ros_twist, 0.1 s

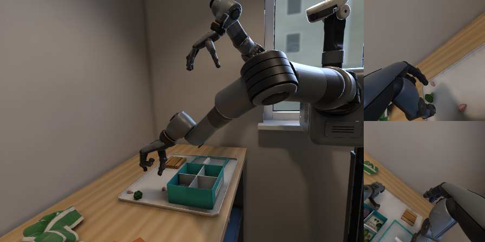R 504 51 477, 0 0 -100, 100 0 0, 96, tips 17 -13 122, 29 106 123, 6 107 125, -18 107 121. L 660 259 104, 13 5 -99, -99 -8 -13, 29, tips 17 -15 124, 26 -77 125, 6 -44 75, -13 -40 67. Base. Camera 271 928 427, 35 -92 -19, -94 -35 -6

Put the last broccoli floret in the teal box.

right_twist: {linear: {x: 0.000, y: 0.000, z: 0.000}, angular: {x: 0.00, y: 0.00, z: 0.00}}
right_gripper: {position: 0.096}
right_thumb: {thumb_x: 0.000, thumb_y: 0.000, thumb_z: 0.000}
right_index: {index_x: 0.000, index_y: 0.000, index_z: 0.000}
right_middle: {middle_x: 0.000, middle_y: 0.000, middle_z: 0.000}
right_ring: {ring_x: 0.000, ring_y: 0.000, ring_z: 0.000}
left_twist: {linear: {x: 0.058, y: 0.067, z: -0.024}, angular: {x: -0.09, y: 0.19, z: 0.67}}
left_gripper: {position: 0.028}
left_thumb: {thumb_x: 0.000, thumb_y: 0.000, thumb_z: 0.000}
left_index: {index_x: 0.000, index_y: 0.000, index_z: 0.000}
left_middle: {middle_x: 0.000, middle_y: 0.000, middle_z: 0.000}
left_ring: {ring_x: 0.000, ring_y: 0.000, ring_z: 0.000}
cmd_vel: {linear: {x: 0.000, y: 0.000}, angular: {z: 0.00}}
